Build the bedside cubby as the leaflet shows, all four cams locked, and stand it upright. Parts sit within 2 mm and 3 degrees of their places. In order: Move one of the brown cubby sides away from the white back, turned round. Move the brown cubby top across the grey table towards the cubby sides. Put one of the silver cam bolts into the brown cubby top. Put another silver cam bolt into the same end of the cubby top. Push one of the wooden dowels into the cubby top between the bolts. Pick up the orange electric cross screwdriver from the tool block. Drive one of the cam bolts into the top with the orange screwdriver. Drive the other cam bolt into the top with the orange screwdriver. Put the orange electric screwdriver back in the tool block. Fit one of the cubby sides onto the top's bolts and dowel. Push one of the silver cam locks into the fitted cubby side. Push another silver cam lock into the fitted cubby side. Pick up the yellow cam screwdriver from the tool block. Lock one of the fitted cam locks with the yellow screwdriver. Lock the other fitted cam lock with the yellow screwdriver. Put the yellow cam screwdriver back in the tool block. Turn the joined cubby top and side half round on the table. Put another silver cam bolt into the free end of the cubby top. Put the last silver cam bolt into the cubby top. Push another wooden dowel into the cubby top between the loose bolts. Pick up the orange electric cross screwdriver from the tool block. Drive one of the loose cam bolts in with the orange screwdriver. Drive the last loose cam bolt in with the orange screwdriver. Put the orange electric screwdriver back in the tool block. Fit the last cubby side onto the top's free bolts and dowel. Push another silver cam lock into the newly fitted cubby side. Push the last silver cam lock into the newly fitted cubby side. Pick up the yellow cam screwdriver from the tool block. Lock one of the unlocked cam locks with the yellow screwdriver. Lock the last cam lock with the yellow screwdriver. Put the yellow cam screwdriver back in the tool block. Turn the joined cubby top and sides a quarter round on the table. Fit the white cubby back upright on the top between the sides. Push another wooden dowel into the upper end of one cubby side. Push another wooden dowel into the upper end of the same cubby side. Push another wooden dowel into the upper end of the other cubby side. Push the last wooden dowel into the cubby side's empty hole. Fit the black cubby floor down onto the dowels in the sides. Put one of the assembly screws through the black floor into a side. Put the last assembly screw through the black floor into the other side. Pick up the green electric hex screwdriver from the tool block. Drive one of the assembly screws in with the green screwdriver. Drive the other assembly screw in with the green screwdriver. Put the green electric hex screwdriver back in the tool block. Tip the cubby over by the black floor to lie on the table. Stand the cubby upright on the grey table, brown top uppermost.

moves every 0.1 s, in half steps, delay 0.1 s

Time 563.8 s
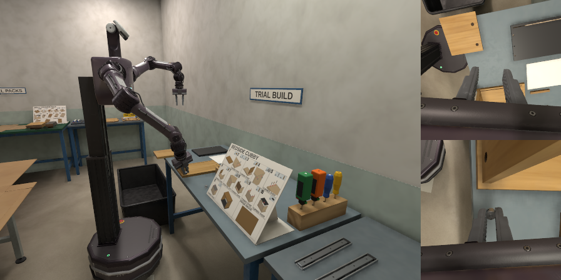C513 R461621555515588545584465542012e404510494 L439532690500600500599500515036e375447724

R440500517527524497500
R440500517529524497500
R440498515529522495500
R440498515527522495500
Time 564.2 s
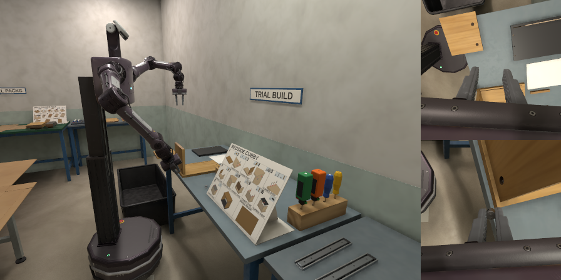C513 R447622558526577558589457517012e393509487 L439532690500600500599500515036e375447724

R442498515527524497500
R448500514529524497500
R454500515529524495500
R462500514527524497500
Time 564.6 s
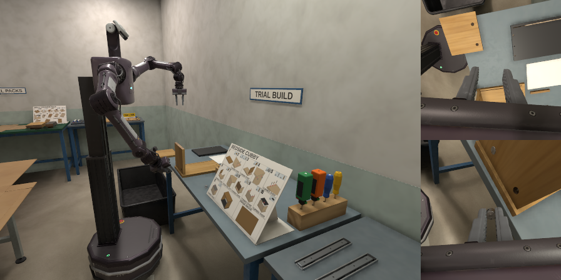C513 R436622561539563567588454492012e384511485 L439532690500600500599500515036e375447724

R470500513527524497500
R476500511529524497500
R485500510529524497500
R493500509527524495500
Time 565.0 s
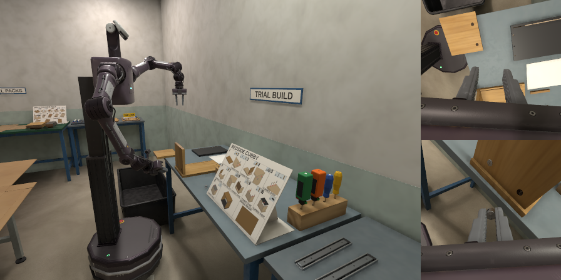C513 R430622564553547571584457466012e377518487 L439532690500600500599500515036e375447724

R501500508527524495500
R507500507527524497500
R513500508527524497500
R517502506527524497500
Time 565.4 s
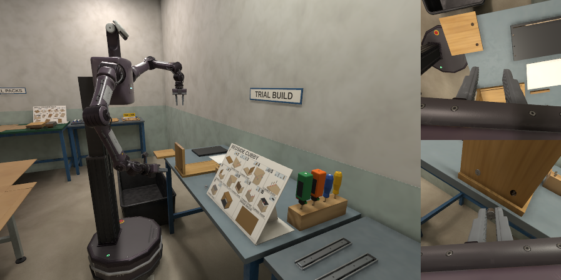C513 R431622565567531568574465443012e370527494 L439532690500600500599500515036e375447724

R517502506527524497500
R517502506527524497500
R518502504527524497500
R518500504527524497500
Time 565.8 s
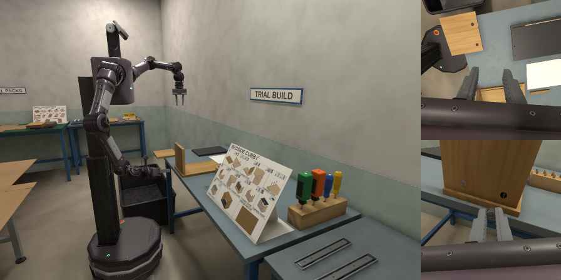C513 R435623567580515558560479423012e361539508 L439532690500600500599500515036e375447724

R518502504527524497500
R518502504529524497500
R520502502527524497500
R525502507520520498500
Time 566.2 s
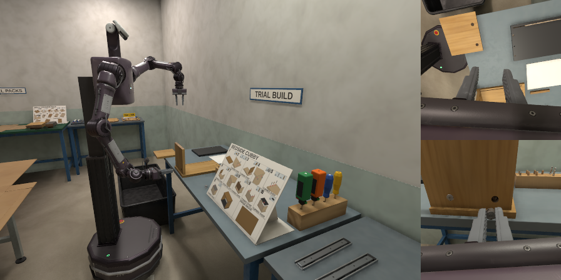C513 R439623568589504546546493412012e357545520 L439532690500600500599500515036e375447724

R540500515512512499500
R544500517
R535500512
R519500506
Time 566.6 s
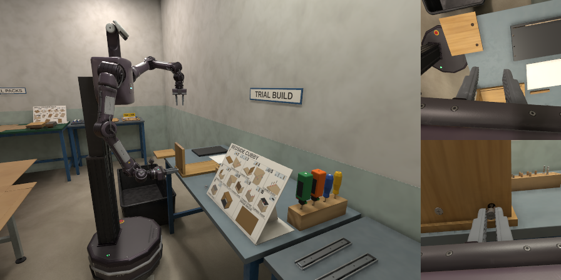C513 R448623571592500540540500408012e359549531 L439532690500600500599500515036e375447724

hold
R498500500
hold
hold
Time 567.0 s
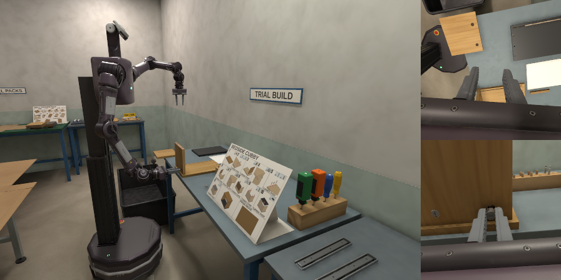C513 R449624572592500540540500408012e361549532 L439532690500600500599500515036e375447724

hold
R500498498
R500498496
hold
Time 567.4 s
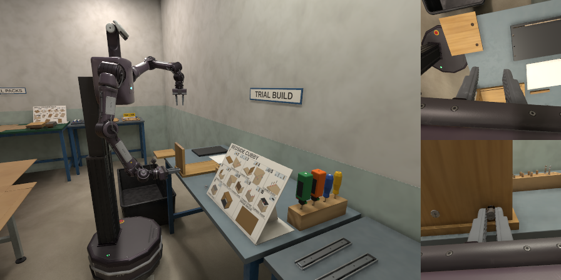C513 R449623572592500540540500408012e361550532 L439532690500600500599500515036e375447724

hold
hold
R504500500
R510500503500500498500
R511498505
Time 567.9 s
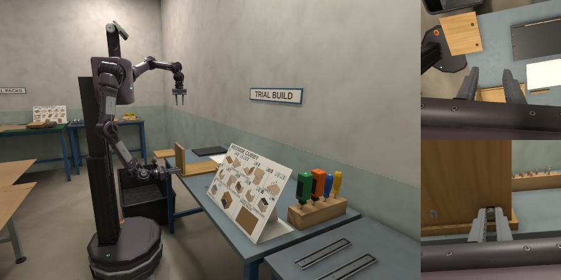C513 R451624572592499540540500408012e362550533 L439532690500600500599500515036e375447724

R508498503
R506500503
R504500502
hold
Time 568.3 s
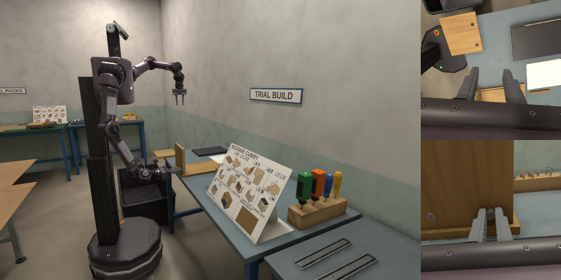C513 R452624573592499540540500408012e363550533 L439532690500600500599500515036e375447724

hold
hold
R500500498500500500514
hold
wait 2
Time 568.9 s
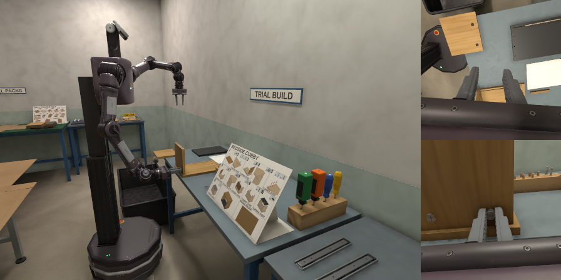C513 R453624573592499540540500408015e363550534 L439532690500600500599500515036e375447724

hold
hold
R494498497
R485498494
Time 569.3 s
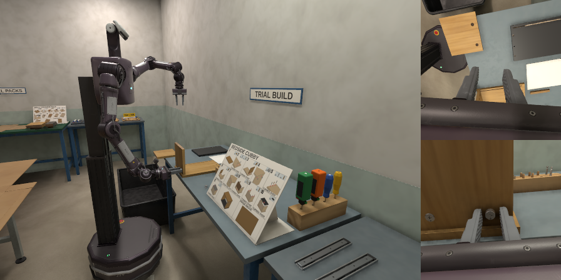C513 R453624573592499540540500408026e363550534 L439532690500600500599500515036e375447724

R483498492500500500474
hold
hold
hold
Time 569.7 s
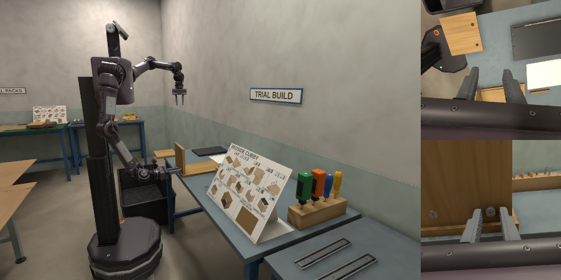C513 R450624572592499540540500408020e362550532 L439532690500600500599500515036e375447724

hold
hold
R500498500
R502498500
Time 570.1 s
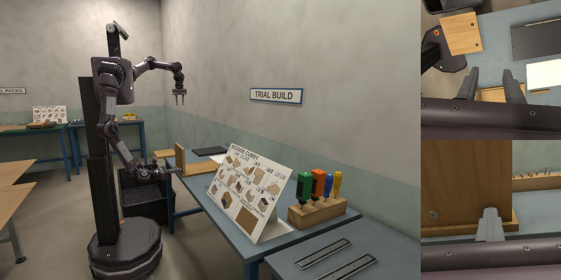C513 R451624572592499540540500408000e362550533 L439532690500600500599500515036e375447724

R506498501e515504506
R508500503e515504508
R508500503
R506498503
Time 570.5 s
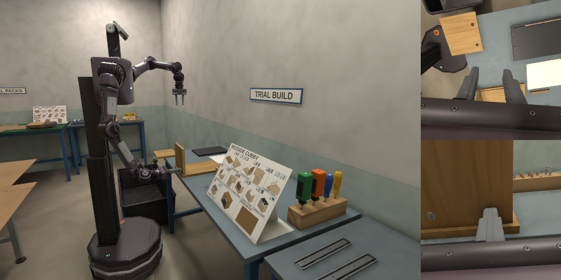C513 R452624572592499540540500408000e364550533 L439532690500600500599500515036e375447724

R504498500
R502498500
hold
hold
R483498492502500500530
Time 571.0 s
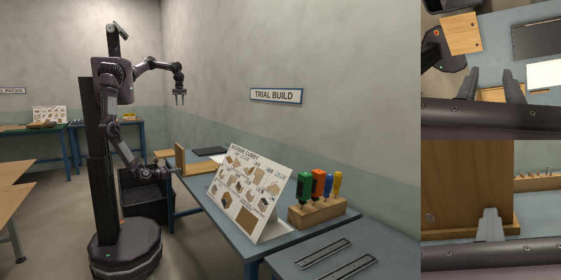C513 R453624573592499540540500408000e364550533 L439532690500600500599500515036e375447724

R466498484
R454500478
R456500481
R473498489
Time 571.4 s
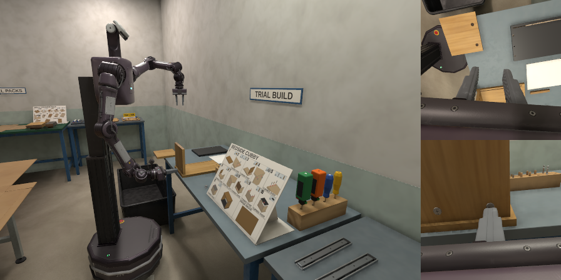C513 R446624570592500540540500408005e360549531 L439532690500600500599500515036e375447724

hold
hold
hold
R498500500
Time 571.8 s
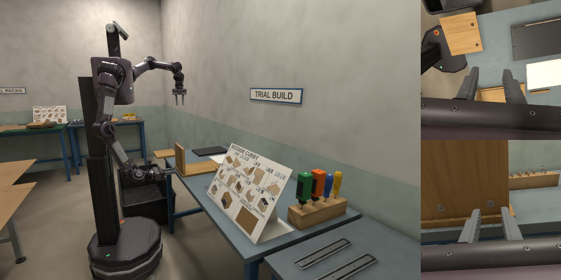C513 R444623569592499540540501408030e358549530 L439532690500600500599500515036e375447724

hold
hold
hold
hold
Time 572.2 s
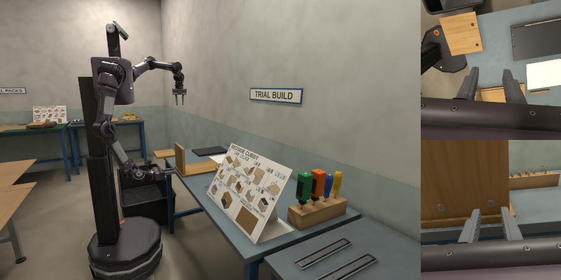C513 R444623569592499540540500408030e358549530 L439532690500600500599500515036e375447724

hold
B504496497
B510489491
B517480484
R505504490500500500500 B523472478
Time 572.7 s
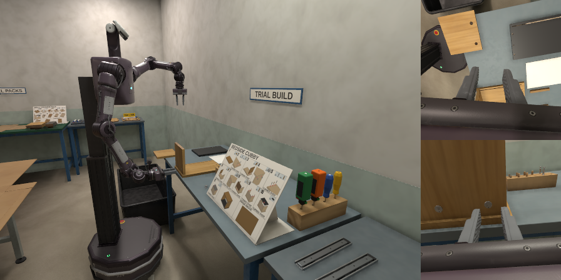C513 R445623567592499539539500408030e360549528 L441532688500600499599500514036e379447722

B528465472
B533460468
B537455464
B539452462
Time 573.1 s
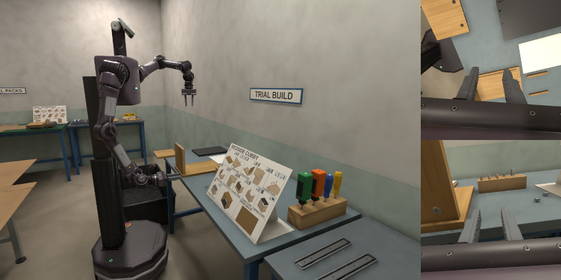C513 R456624544595499531531500405030e368549514 L463532666500600500600500506036e403447705

R496498502 B540450460
B541449459
B541449459
B540451461
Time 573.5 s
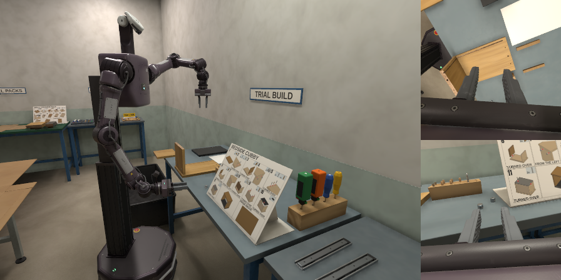C513 R469624511598499519519500402030e377549492 L490532631500600500600500494036e435447678

B537454463
B533459467
B529465471
B524472477
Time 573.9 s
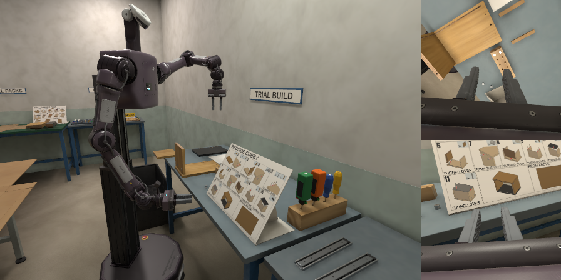C513 R477624478600499508508500400030e383549470 L512532594500600500598500482036e462447648

B518479483
B511486489
B505494495
B504498497
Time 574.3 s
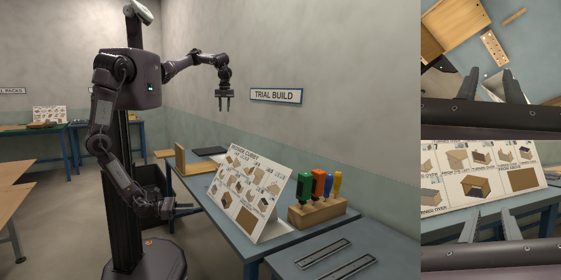C513 R479624462600499502502500400030e385549459 L521532576500600500597500477036e474448633

B509496494
B517492488
B525488483
B532484479
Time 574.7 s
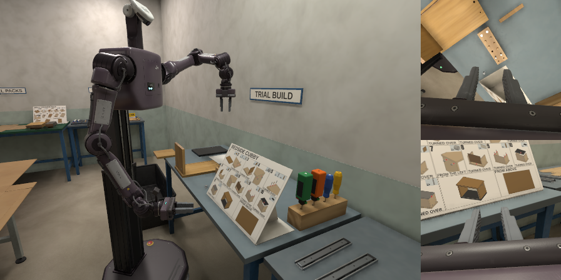C513 R480623459600499500500500400030e388549457 L524531573500600499597499475036e480447628

B537480475
B542478471
B545477468
B548475466
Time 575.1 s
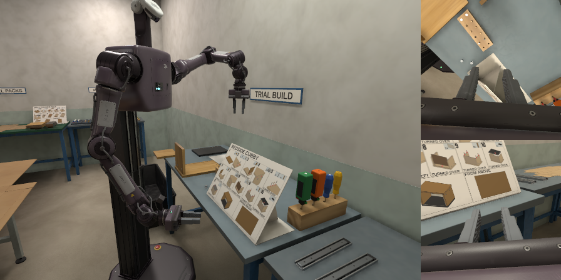C513 R489624440600499492492500400030e396549446 L541532549500600500595500467036e501447609

B550474465
B552473465
B551473465
B550474465
